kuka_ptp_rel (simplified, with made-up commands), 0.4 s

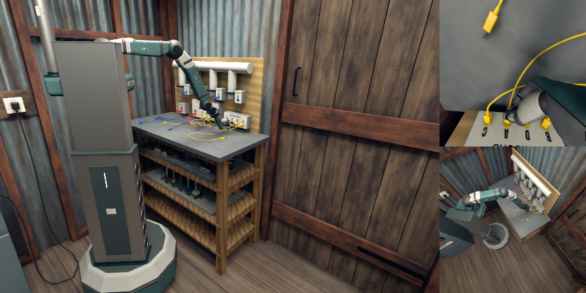R joints 66 81 74 -20 -159, 324 -657 903, 19 -97 -17, 22 21 -95, 0, tips 15 37 125, 16 56 126, 7 43 74. Torso joints 859. Base. Camera -1179 -460 1325, 93 -7 -35, -7 -100 1

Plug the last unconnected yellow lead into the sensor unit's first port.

PTP_REL {A1 0.01, A2 -0.16, A3 0.14, A4 0.02, A5 -0.01}
GRIP(0.5)
SET_thumb({thumb_x 1.7, thumb_y 15.1, thumb_z -6.2})
SET_index({index_x 2.9, index_y -15.4, index_z -7.0})
SET_middle({middle_x 0.0, middle_y -0.1, middle_z -2.7})
